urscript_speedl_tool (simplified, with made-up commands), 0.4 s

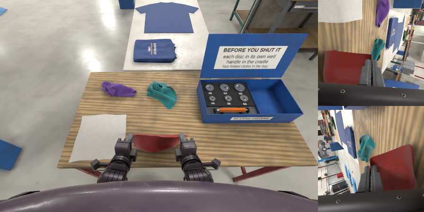R 96 584 233, -8 49 87, 4 87 -48, 2. L -120 583 232, 7 49 87, 4 -87 48, 2. Base. Head 0 56. Camera 749, 0 83 56, 100 0 0

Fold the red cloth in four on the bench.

right: speedl(in_tool([0.012, -0.135, 0.041, -0.16, 0.03, 0.01]), a=5)
right: rq_move(246)
left: speedl(in_tool([0.008, 0.133, 0.043, 0.16, 0.03, -0.03]), a=5)
left: rq_move(254)
set_base([0.000, 0.000, 0.000])
set_head([0.00, 0.00])
